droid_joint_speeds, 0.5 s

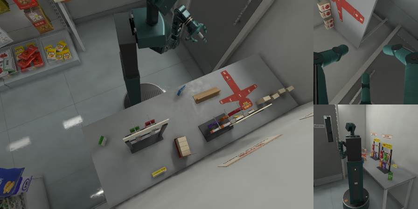R joints -48 41 141 -102 -107 -143, 424 85 302, 68 -23 -70, -7 93 -36, 78, tips 0 -47 152, 41 24 153, -41 24 152. Torso joints 594. Base. Camera -140 -675 1226, 14 33 -94, 97 -21 7

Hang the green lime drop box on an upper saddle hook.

[0.00, 0.00, 0.01, -0.01, 0.00, -0.01, 0.48, 0.000, 0.000, 0.000, 0.000, 0.000, 0.000, 0.000, 0.000, 0.000, 0.000, -0.064, 0.000, -0.023]
